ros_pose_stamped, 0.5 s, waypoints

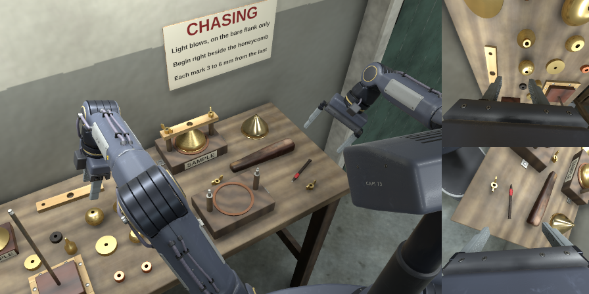R 527 -137 97, -2 49 -87, 56 73 39, 110. L 422 519 105, -10 31 -95, -94 -35 -1, 55. Base. Camera -223 281 869, 69 -10 -72, -14 -99 1
right_pose: {position: {x: 0.5273, y: -0.1368, z: 0.0968}, orientation: {x: -0.281, y: -0.926, z: -0.239, w: 0.085}}
right_gripper: {position: 0.1100}
left_pose: {position: {x: 0.4217, y: 0.5191, z: 0.1051}, orientation: {x: -0.810, y: 0.564, z: 0.130, w: 0.099}}
left_gripper: {position: 0.0552}
base: {forward: 0.0000, left: 0.0000, turn_left: 0.000}

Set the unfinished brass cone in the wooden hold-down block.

right_pose: {position: {x: 0.6024, y: -0.0494, z: 0.0960}, orientation: {x: -0.011, y: -0.990, z: -0.116, w: -0.082}}
left_pose: {position: {x: 0.4209, y: 0.5382, z: 0.0892}, orientation: {x: -0.789, y: 0.570, z: 0.183, w: 0.134}}
base: {forward: -0.0002, left: 0.0001, turn_left: 0.000}
